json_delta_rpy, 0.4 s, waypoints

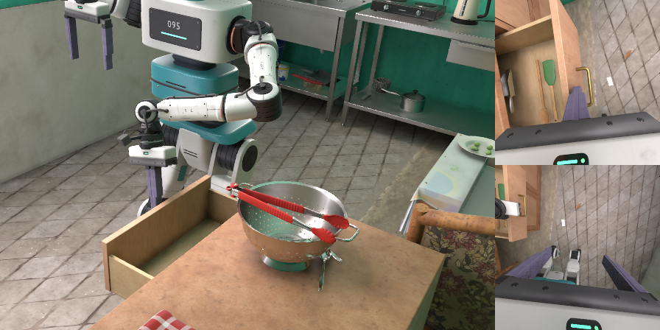R 367 -126 1117, 0 0 -100, 0 -100 0, 128. L 490 229 817, 20 27 -94, 2 -96 -27, 0. Camera 1371 1025 1597, -76 -45 -47, -54 84 7

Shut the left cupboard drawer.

{"right": {"position": {"x": -0.2, "y": -0.4, "z": 0.1}, "rotation": {"roll": 0.0, "pitch": -0.1, "yaw": 0.0}}, "left": {"position": {"x": 6.8, "y": 99.8, "z": 0.0}, "rotation": {"roll": 8.2, "pitch": 0.3, "yaw": 0.7}}}
